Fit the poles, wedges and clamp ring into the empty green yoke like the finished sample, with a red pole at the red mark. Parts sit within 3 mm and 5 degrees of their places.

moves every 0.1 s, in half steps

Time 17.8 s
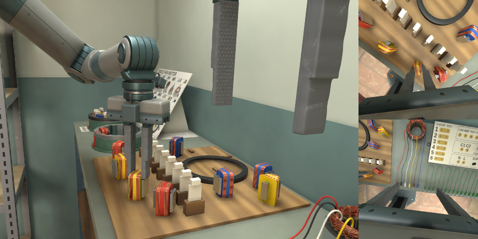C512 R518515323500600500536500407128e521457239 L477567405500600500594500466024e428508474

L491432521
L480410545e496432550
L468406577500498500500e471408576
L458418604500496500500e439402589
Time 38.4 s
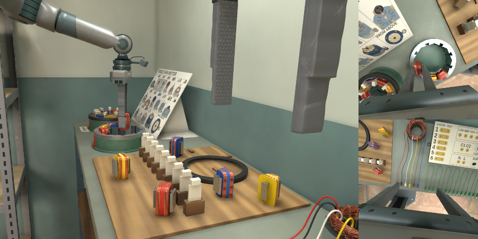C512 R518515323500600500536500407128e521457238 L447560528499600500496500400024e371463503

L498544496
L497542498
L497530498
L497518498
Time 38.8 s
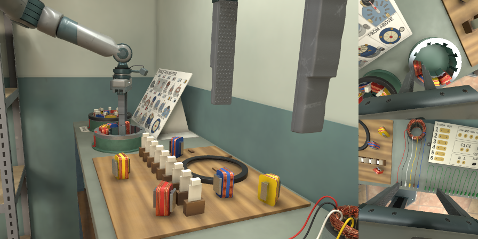C512 R518515323500600500536500407128e521457238 L447568528499600500496500400024e373467503

L498506496
hold
hold
hold
L497498498500500500513
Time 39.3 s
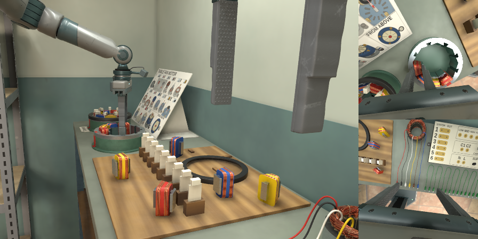C512 R518515323500600500536500407128e521457238 L447569528499600500496500400024e373467503

hold
hold
hold
L500486497
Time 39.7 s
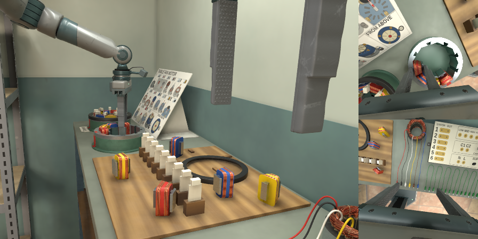C512 R518515323500600500536500407128e521457239 L447569528499600500496500400037e373467503

L500466497
L503446480500504500500
L509440446500512500500
L515448405500522500507
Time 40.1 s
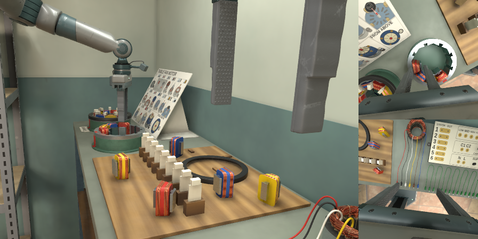C512 R518515323500600500536500407128e521457239 L447562525499600500493500400037e371464503

L518462375500532500500
L522480358500538500500
L522492350498544499500
L523500346498548499500
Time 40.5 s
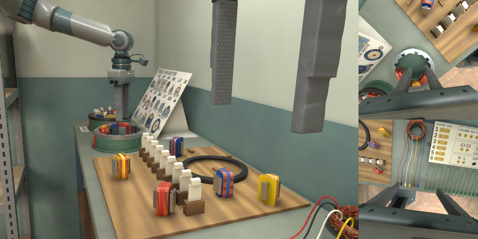C512 R518515323500600500536500407128e521457239 L451557503500600501472501404044e370464503

L523504346497550500500e544528499
L523504346499550502500e554532499
L525502347499550502500
L523502346498550499500
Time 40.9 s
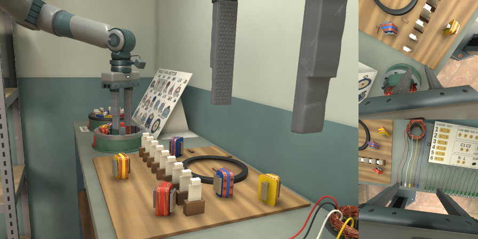C512 R518515323500600500536500407128e521457239 L455558476500600501445500417044e378469503

L522502348498550499500
L522504348498548499500
L524504349500544500500
L521504362500538500500
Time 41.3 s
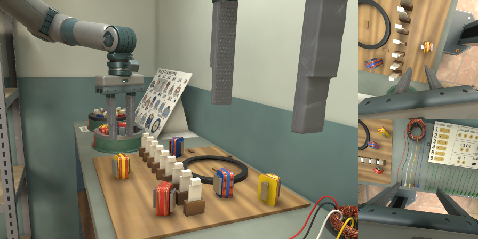C512 R518515323500600500536500407128e521457239 L460559450500600500423501436044e393479500

L517502384499530502500e590544471
L510500419499520502500
hold
L499498484
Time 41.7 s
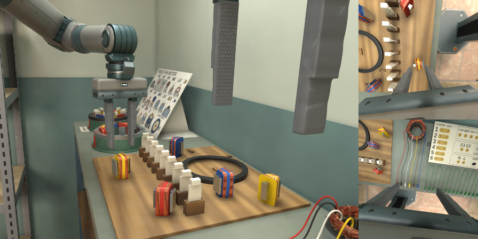C512 R518515323500600500536500407128e521457239 L462559434500600500415500448044e405485496

hold
L498498499
hold
hold
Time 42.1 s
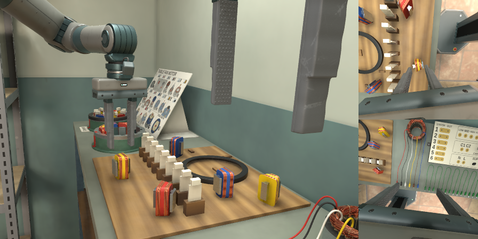C512 R518515323500600500536500407128e521457239 L462559433500600500415500448044e406485496

hold
L499500502
hold
hold
